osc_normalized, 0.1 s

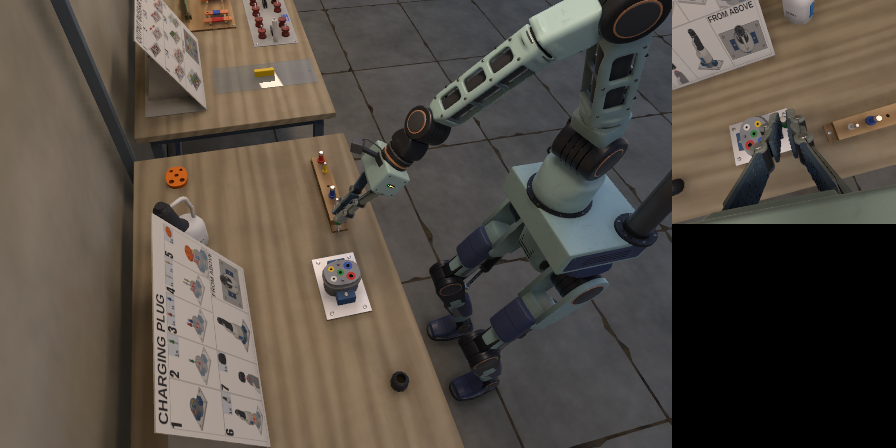R 539 -64 184, 55 -4 -84, -5 -100 1, 10. Base. Camera 745 565 999, -18 -58 -79, -97 24 4

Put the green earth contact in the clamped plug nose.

[0.021, 0.131, -0.052, -0.005, 0.000, 0.034, 1.00, 0.000, 0.000, 0.000]
